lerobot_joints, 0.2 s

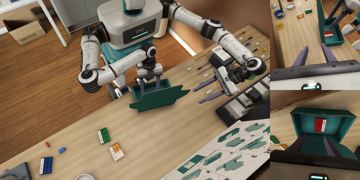R joints 101 25 -88 122 -101 99 -64, 416 -81 113, 39 -11 -91, 34 94 3, 74. L joints 97 16 -76 33 -58 101 -79, 589 85 209, -18 -62 -76, -97 26 1, 56. Torso joints 228. Base. Camera 718 -350 929, -39 22 -90, 49 87 0
{"right_j1.pos": 100.6, "right_j2.pos": 25.0, "right_j3.pos": -88.5, "right_j4.pos": 122.2, "right_j5.pos": -100.8, "right_j6.pos": 99.0, "right_j7.pos": -64.1, "right_grip.pos": 58, "left_j1.pos": 97.4, "left_j2.pos": 15.8, "left_j3.pos": -76.3, "left_j4.pos": 32.6, "left_j5.pos": -58.5, "left_j6.pos": 100.8, "left_j7.pos": -79.1, "left_grip.pos": 44, "t1.pos": 227.8, "forward.pos": 0.0, "left.pos": 0.0, "turn_left.pos": 0.0}

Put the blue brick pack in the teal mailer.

{"right_j1.pos": 100.1, "right_j2.pos": 36.8, "right_j3.pos": -85.3, "right_j4.pos": 129.0, "right_j5.pos": -96.7, "right_j6.pos": 99.7, "right_j7.pos": -57.1, "right_grip.pos": 58, "left_j1.pos": 97.4, "left_j2.pos": 15.9, "left_j3.pos": -76.3, "left_j4.pos": 32.7, "left_j5.pos": -58.5, "left_j6.pos": 100.8, "left_j7.pos": -79.0, "left_grip.pos": 44, "t1.pos": 227.8, "forward.pos": -0.2, "left.pos": -0.1, "turn_left.pos": 0.0}
